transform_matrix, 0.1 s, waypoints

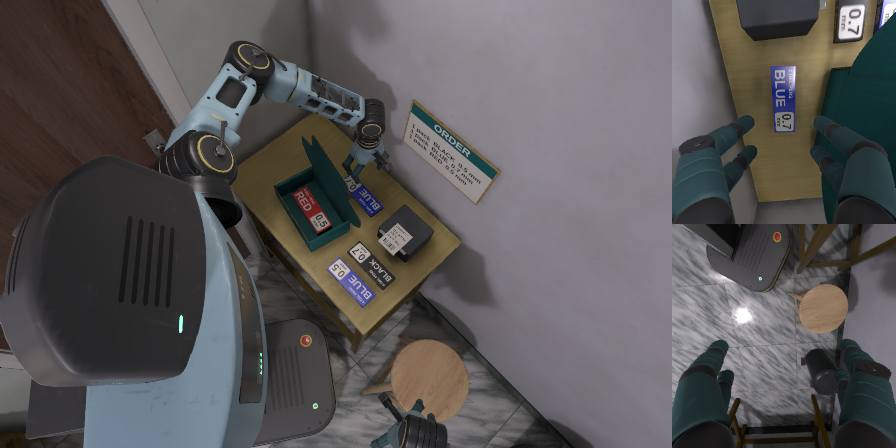R 353 -199 171, 0 0 -100, 88 48 0, 112, tips 19 -66 131, 19 66 131, -19 66 131, -19 -66 131. L 405 461 163, -1 -1 -100, -90 -44 2, 61, tips 19 38 131, 19 -39 131, -19 -38 131, -19 38 131. Base. Camera 225 -112 1161, 7 39 -92, 98 -18 0
right matrix: -0.478 0.878 0.000 0.353 0.878 0.478 -0.002 -0.199 -0.002 -0.001 -1.000 0.171; gripper: 0.112; thumb: 0.019 -0.066 0.131; index: 0.019 0.066 0.131; middle: -0.019 0.066 0.131; ring: -0.019 -0.066 0.131
left matrix: 0.440 -0.898 -0.014 0.405 -0.898 -0.439 -0.011 0.461 0.004 0.017 -1.000 0.163; gripper: 0.061; thumb: 0.019 0.038 0.131; index: 0.019 -0.039 0.131; middle: -0.019 -0.038 0.131; ring: -0.019 0.038 0.131
base: 0.000 0.000 0.000

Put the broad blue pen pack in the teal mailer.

right matrix: -0.478 0.878 -0.001 0.354 0.878 0.478 -0.002 -0.199 -0.001 -0.001 -1.000 0.170
left matrix: 0.438 -0.899 -0.005 0.404 -0.899 -0.438 -0.003 0.457 0.001 0.006 -1.000 0.077; gripper: 0.060; middle: -0.019 -0.039 0.131
